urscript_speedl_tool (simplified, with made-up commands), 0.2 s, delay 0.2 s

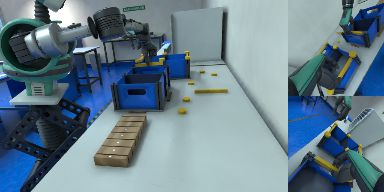R 2 236 1151, 4 100 0, 24 -1 97, 7, tips 16 35 124, 24 57 126, 7 58 125, -10 43 56, -22 42 51. L -73 176 1431, 0 100 -1, -81 0 59, 26, tips 15 -26 124, 23 -67 126, 6 -67 125, -10 -40 66, -21 -39 59. Base. Camera 1184, -4 35 93, 100 10 0

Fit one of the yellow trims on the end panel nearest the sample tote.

right: speedl(in_tool([0.000, -0.003, 0.026, 0.00, 0.13, 0.00]), a=5)
right: rq_move(255)
right: set_thumb([0.000, 0.000, 0.000])
right: set_index([0.000, 0.000, 0.000])
right: set_middle([0.000, 0.000, 0.000])
right: set_ring([0.000, 0.000, 0.000])
right: set_little([0.000, 0.000, 0.000])
left: speedl(in_tool([0.000, 0.000, 0.000, 0.00, 0.00, 0.00]), a=5)
left: rq_move(186)
left: set_thumb([0.000, 0.000, 0.000])
left: set_index([0.000, 0.000, 0.000])
left: set_middle([0.000, 0.000, 0.000])
left: set_ring([0.000, 0.000, 0.000])
left: set_little([0.000, 0.000, 0.000])
set_base([0.000, 0.000, 0.00])
